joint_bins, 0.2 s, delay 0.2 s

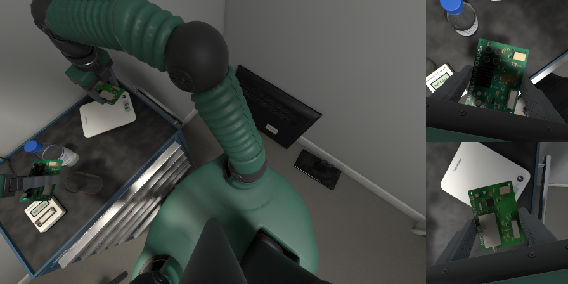R joints -1 21 10 81 -3 63 -3, 576 -112 350, 24 6 -97, 25 -97 0, 69. L joints 5 4 -2 99 13 68 -61, 473 188 371, 17 -19 -97, -77 -64 0, 79. Torso joints 658. Base. Head -52 69. Camera 68 -44 819, 22 -29 -93, -79 -61 0

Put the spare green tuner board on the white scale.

112 149 119 107 120 128 166 134 128 128 128 128 128 128 128 158 128 128 128 128 128 128
